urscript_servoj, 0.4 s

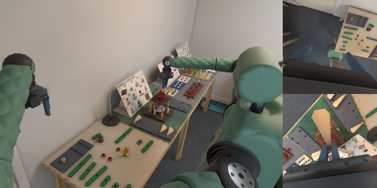R joints 96 84 -102 100 -88 83 42, 659 -675 297, 0 4 -100, 44 90 4, 11. L joints 110 59 -92 103 104 -103 45, 742 362 575, 0 0 -100, 0 -100 0, 110. Torso joints 771. Base. Camera 129 680 1051, 41 -76 -50, -86 -51 6
servoj([1.6698, 1.4711, -1.7718, 1.7399, -1.5437, 1.4509, 0.7249]) # right
rq_move(230) # right
servoj([1.9263, 1.0222, -1.6023, 1.7910, 1.8098, -1.7908, 0.7925]) # left
rq_move(0) # left
set_torso([0.771])
set_base([0.000, 0.000, 0.0000])

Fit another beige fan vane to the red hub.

servoj([1.6362, 1.4647, -1.7802, 1.7124, -1.5473, 1.4087, 0.7600]) # right
rq_move(255) # right
